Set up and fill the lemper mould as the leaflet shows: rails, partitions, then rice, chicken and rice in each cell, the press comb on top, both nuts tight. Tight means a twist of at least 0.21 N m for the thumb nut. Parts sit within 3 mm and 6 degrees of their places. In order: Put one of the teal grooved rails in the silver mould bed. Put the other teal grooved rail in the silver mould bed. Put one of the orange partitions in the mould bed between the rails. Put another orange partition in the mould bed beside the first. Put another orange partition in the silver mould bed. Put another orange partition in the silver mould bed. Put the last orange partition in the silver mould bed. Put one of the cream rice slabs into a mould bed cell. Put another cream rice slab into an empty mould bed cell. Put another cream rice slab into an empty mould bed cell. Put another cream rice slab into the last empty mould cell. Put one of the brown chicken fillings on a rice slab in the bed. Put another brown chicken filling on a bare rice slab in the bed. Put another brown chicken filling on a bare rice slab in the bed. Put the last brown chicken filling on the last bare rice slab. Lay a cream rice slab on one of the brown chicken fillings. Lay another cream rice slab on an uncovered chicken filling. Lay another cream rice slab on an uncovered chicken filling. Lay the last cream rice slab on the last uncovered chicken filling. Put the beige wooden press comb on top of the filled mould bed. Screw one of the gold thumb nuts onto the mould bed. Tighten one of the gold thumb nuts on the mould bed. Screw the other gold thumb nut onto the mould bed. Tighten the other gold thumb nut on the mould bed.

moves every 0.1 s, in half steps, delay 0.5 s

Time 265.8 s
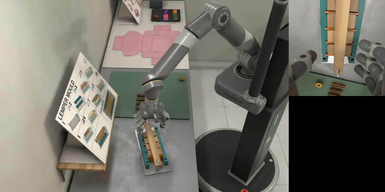C543 R503788501500600501402500481081t500447676i530551678m500551678r470552678e571665547

Rt500473503i500547495m500528502r500542497
Rt500469501i500554486m500532500r500560482
Rt500473497i500540485m500526497r500549478
Rt500485497i500524487m500514497r500528484
Rt500491497i500513491r500512491
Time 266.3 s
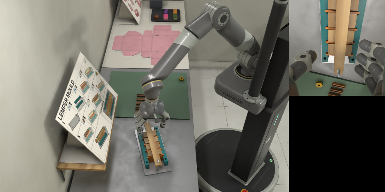C543 R503788501500600501402500481090t500443677i530559679m500556679r470559680e571665547

Ri500510492r500505496
Rt500499499i500507494m500498500
R501496504t500510500i500505496m500490500
R501490511t500512500m500488500
